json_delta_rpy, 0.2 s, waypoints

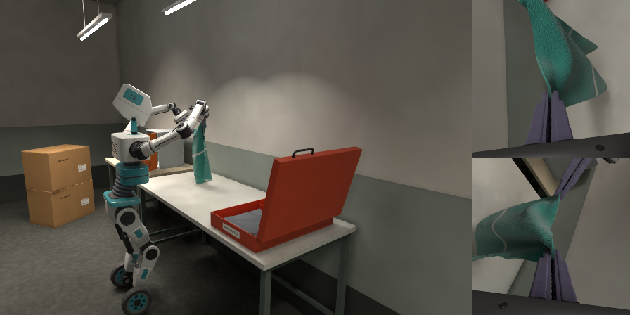R 582 -73 1323, 42 67 -61, 60 30 74, 3. L 572 118 1264, 49 -47 -74, -84 -4 -53, 3. Base. Camera -468 -2170 1512, 53 83 -19, 84 -54 1

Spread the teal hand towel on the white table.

{"right": {"position": {"x": 8.5, "y": -1.4, "z": 0.6}, "rotation": {"roll": 2.9, "pitch": 0.6, "yaw": -4.5}, "grip": 0.00}, "left": {"position": {"x": 10.7, "y": 4.0, "z": 16.8}, "rotation": {"roll": 4.3, "pitch": -5.1, "yaw": 2.8}, "grip": 0.00}, "base": {"forward": -0.1, "left": 0.0, "turn_left": 0.0}}
